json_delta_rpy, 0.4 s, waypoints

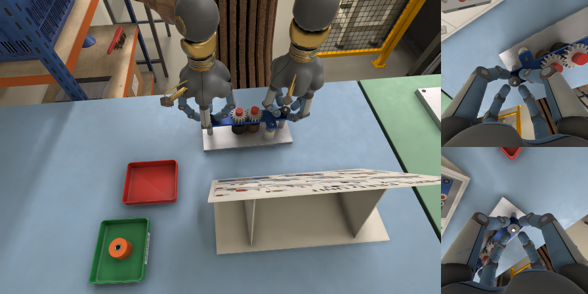R 560 -267 100, 0 0 -100, -97 23 0, 33, tips 0 -27 178, 27 -1 179, -1 26 178, -26 0 178. L 590 -48 101, 0 0 -100, 19 -98 0, 34, tips 0 27 179, 26 0 178, 1 -26 178, -27 -1 178. Base. Camera 991 -313 630, -52 9 -85, 22 97 -3

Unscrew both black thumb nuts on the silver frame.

{"right": {"position": {"x": 0.8, "y": -0.7, "z": -0.2}, "rotation": {"roll": 0.1, "pitch": 0.1, "yaw": -0.6}, "grip": 0.20, "thumb": {"thumb_x": 0.0, "thumb_y": -2.6, "thumb_z": -0.2}, "index": {"index_x": 3.0, "index_y": 1.0, "index_z": 0.0}, "middle": {"middle_x": 1.0, "middle_y": 3.0, "middle_z": 0.0}, "ring": {"ring_x": -3.2, "ring_y": 0.2, "ring_z": 0.0}}, "left": {"position": {"x": 0.2, "y": -0.7, "z": 0.1}, "rotation": {"roll": 0.1, "pitch": 0.0, "yaw": -0.6}, "grip": 0.20, "thumb": {"thumb_x": 0.0, "thumb_y": 2.6, "thumb_z": -0.1}, "index": {"index_x": 3.0, "index_y": 0.0, "index_z": 0.0}, "middle": {"middle_x": -0.4, "middle_y": -3.5, "middle_z": 0.7}, "ring": {"ring_x": -2.1, "ring_y": 1.0, "ring_z": 0.4}}, "base": {"forward": 0.1, "left": 0.0, "turn_left": 0.0}}
